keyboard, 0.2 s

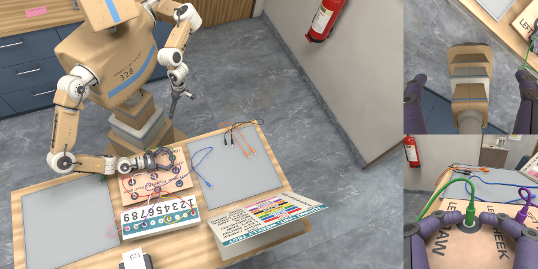R -92 1271 565, 94 19 28, 29 -6 -95, 21, tips 0 -19 130, 0 18 130. L -65 1122 767, 0 100 0, -50 0 -87, 126, tips 0 75 146, 0 -74 147. Base. Camera 1310, 3 88 48, 100 -3 0

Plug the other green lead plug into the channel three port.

R> a6 r3 s2
